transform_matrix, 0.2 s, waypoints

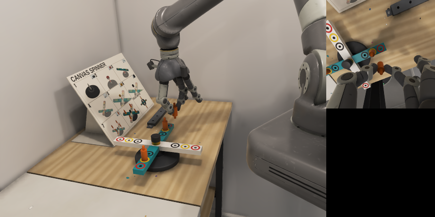R 520 63 150, 2 -6 -100, 13 -99 6, 13, tips 0 -19 175, 30 94 177, 0 17 177, -30 102 174. Base. Camera -154 606 508, 74 -55 -39, -61 -79 -6
matrix: 0.991 0.130 0.022 0.520 0.131 -0.990 -0.058 0.063 0.015 0.061 -0.998 0.150; gripper: 0.013; thumb: 0.000 -0.019 0.175; index: 0.030 0.094 0.177; middle: 0.000 0.017 0.177; ring: -0.030 0.102 0.174
base: 0.000 0.000 0.000

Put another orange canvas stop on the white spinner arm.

matrix: 0.982 0.186 0.014 0.467 0.186 -0.981 -0.049 0.091 0.004 0.051 -0.999 0.145; gripper: 0.000; thumb: 0.000 -0.005 0.170; index: 0.030 0.095 0.176; middle: 0.000 -0.004 0.169; ring: -0.030 0.108 0.170
